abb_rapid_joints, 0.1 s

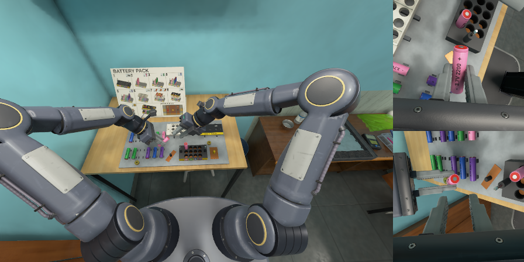R joints -1 41 25 105 14 30 5, 432 70 186, -1 70 -72, 2 -72 -70, 29. L joints 30 35 27 108 -4 44 -73, 432 155 125, -3 -55 -84, -93 -30 23, 17. Torso joints 538. Base. Camera 46 -1 742, 59 -2 -81, -3 -100 0
T_ROB_R: MoveAbsJ [-0.6,40.6,24.5,105.5,14.5,30.0,5.0], vmax, fine, tool0;
T_ROB_R: g_MoveTo 28.5;
T_ROB_L: MoveAbsJ [30.4,35.0,27.4,107.6,-3.8,43.8,-72.5], vmax, fine, tool0;
T_ROB_L: g_MoveTo 16.5;
Set_torso [537.7];
Set_base [0.0,0.0,0.0];

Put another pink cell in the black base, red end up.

T_ROB_R: MoveAbsJ [0.3,40.7,25.4,105.9,15.3,29.3,4.5], vmax, fine, tool0;
T_ROB_L: MoveAbsJ [37.7,37.8,37.1,108.4,-0.9,42.4,-88.5], vmax, fine, tool0;
T_ROB_L: g_MoveTo 0.0;
Set_base [-0.2,-0.1,0.0];
